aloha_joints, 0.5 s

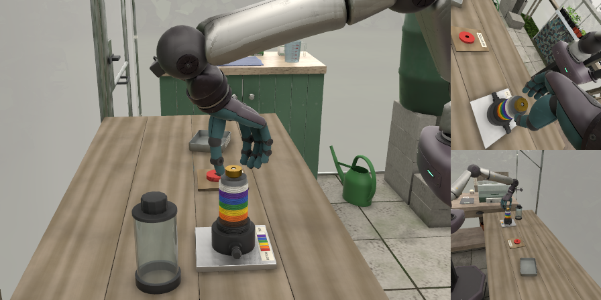R joints -45 54 -32 59 7 105 147, 520 202 173, 0 0 -100, -65 -76 0, 46, tips 15 16 125, 21 77 125, 4 77 126, -12 78 121, -27 80 109. Torso joints 737. Base. Camera 424 1017 499, 13 -93 -35, -99 -13 0
[-0.789, 0.936, -0.563, 1.034, 0.119, 1.834, 2.570, 0.48, 0.015, 0.016, 0.125, 0.021, 0.077, 0.125, 0.004, 0.077, 0.126, -0.012, 0.078, 0.121, -0.027, 0.080, 0.109, 0.737, 0.000, 0.000, 0.000]

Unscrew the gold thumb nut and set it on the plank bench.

[-0.790, 0.945, -0.560, 1.046, 0.123, 1.814, 2.573, 0.39, 0.015, 0.021, 0.125, 0.021, 0.073, 0.125, 0.004, 0.072, 0.126, -0.012, 0.073, 0.121, -0.027, 0.076, 0.109, 0.737, 0.000, 0.000, 0.000]
